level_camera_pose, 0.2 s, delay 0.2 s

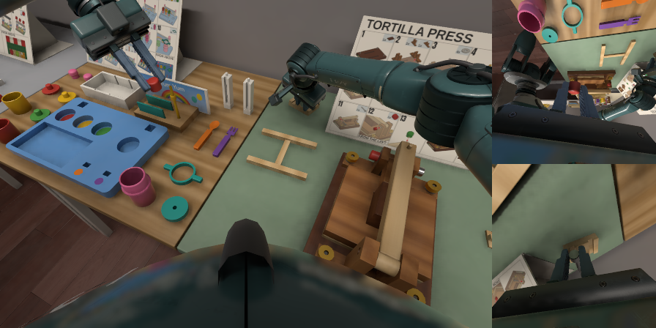R 170 449 596, 20 87 46, -68 -21 70, 19. L -170 243 392, 54 74 -40, 70 -12 71, 21. Base. Head 0 51. Camera 498, 0 78 63, 100 0 0
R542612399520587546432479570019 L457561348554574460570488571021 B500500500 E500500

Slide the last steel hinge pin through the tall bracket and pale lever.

R543583398520586546432479570000 L475568334556572460582447519000
